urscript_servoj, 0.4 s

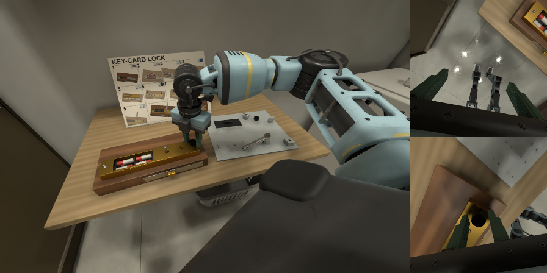R joints 131 51 -99 108 -85 87 124, 498 -255 91, 0 0 -100, -92 -38 0, 36. L joints 154 39 -89 113 -58 99 -104, 404 154 283, 0 0 -100, 0 -100 0, 110. Torso joints 346. Base. Head -40 43. Camera 197 -54 452, 55 -47 -69, -65 -76 0
servoj([2.2922, 0.8956, -1.7300, 1.8910, -1.4767, 1.5170, 2.1624]) # right
rq_move(172) # right
servoj([2.6804, 0.6878, -1.5553, 1.9692, -1.0191, 1.7356, -1.8091]) # left
rq_move(0) # left
set_torso([0.346])
set_base([0.000, 0.000, 0.0000])
set_head([-0.7068, 0.7549])

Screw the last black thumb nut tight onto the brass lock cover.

servoj([2.3270, 0.9484, -1.6944, 1.8822, -1.4425, 1.5783, 1.9466]) # right
servoj([2.6810, 0.6858, -1.5551, 1.9690, -1.0185, 1.7354, -1.8074]) # left
